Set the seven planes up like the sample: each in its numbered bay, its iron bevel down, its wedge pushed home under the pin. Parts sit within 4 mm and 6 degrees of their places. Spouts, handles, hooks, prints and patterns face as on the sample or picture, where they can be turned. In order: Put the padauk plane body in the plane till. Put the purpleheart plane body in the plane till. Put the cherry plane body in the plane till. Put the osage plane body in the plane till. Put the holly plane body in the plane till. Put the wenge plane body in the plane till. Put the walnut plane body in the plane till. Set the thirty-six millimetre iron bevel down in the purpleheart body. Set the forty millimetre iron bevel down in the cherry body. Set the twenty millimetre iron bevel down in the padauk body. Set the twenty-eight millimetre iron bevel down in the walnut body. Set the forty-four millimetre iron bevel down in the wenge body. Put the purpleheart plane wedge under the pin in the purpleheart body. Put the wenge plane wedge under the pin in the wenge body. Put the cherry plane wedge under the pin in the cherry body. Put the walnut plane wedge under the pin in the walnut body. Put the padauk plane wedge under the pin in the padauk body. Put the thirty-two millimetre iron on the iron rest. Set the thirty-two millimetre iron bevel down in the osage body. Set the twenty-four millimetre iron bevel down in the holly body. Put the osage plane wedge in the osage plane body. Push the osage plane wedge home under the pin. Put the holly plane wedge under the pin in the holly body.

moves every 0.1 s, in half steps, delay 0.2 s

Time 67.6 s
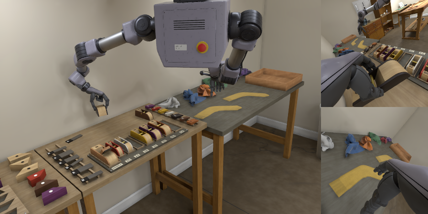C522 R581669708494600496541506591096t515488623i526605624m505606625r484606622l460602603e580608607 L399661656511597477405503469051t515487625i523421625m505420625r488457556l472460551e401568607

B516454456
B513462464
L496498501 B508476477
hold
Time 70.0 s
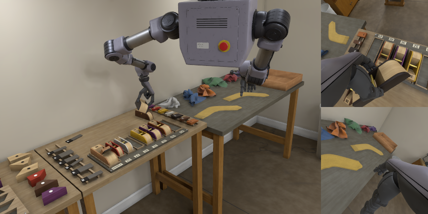C522 R628669698494600497554506584096t515488623i526605624m505606625r484606622l460602603e612608598 L466666673450585484416448484051t515486625i523421625m505420625r488457556l472460551e433572618

L566514504528480480500
L558518501524480478500
L551524499522478477500
L547532498519476477500
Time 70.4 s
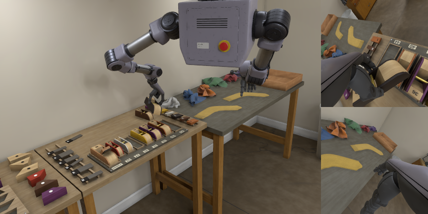C522 R628669699494600497554506584096t515488623i526605624m505606625r484606622l460602603e612608598 L480668674461592495414462465051t515487625i523421625m505420625r488457556l472460551e435580610

L540536493517476477500
L539546486517474477500
L538554479514474477500
L534558475509476481500
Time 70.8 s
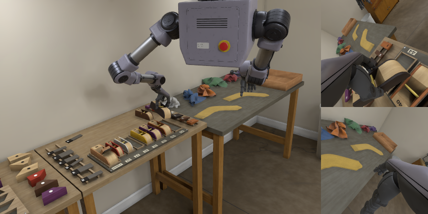C522 R628669699494600497554506584096t515488623i526605624m505606625r484606622l460602603e612608598 L491676673479598503418484445051t515487625i523421625m505420625r488457556l472460551e441593597

L527554476506480483500
L519538480503486489500
L510520488503492494500
L504506496
